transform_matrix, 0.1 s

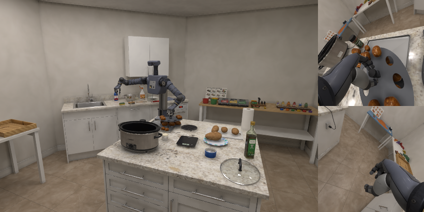R 519 -290 289, 0 -1 -100, 97 26 0, 22, tips 15 21 124, 15 73 126, 7 43 74, -10 40 66, -21 39 59. L 408 616 129, 0 0 -100, -91 41 0, 32, tips 17 -21 124, 24 -69 126, 6 -69 125, -10 -42 56, -22 -42 51. Base. Camera 1972 1982 715, -69 -69 -22, -71 71 0
right matrix: -0.259 0.966 -0.001 0.519 0.966 0.259 -0.007 -0.290 -0.006 -0.003 -1.000 0.289; gripper: 0.022; thumb: 0.015 0.021 0.124; index: 0.015 0.073 0.126; middle: 0.007 0.043 0.074; ring: -0.010 0.040 0.066; little: -0.021 0.039 0.059
left matrix: -0.410 -0.912 -0.004 0.408 -0.912 0.410 -0.001 0.616 0.002 0.003 -1.000 0.129; gripper: 0.032; thumb: 0.017 -0.021 0.124; index: 0.024 -0.069 0.126; middle: 0.006 -0.069 0.125; ring: -0.010 -0.042 0.056; little: -0.022 -0.042 0.051
base: 0.000 0.000 0.000

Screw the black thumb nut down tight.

right matrix: -0.259 0.966 -0.002 0.520 0.966 0.259 -0.006 -0.291 -0.006 -0.004 -1.000 0.288; middle: 0.007 0.043 0.075; little: -0.022 0.039 0.059
left matrix: 0.040 -0.999 -0.003 0.409 -0.999 -0.040 -0.002 0.616 0.002 0.003 -1.000 0.129; gripper: 0.033; thumb: 0.016 -0.023 0.124; index: 0.024 -0.071 0.126; middle: 0.006 -0.070 0.125; ring: -0.010 -0.040 0.063; little: -0.021 -0.040 0.057
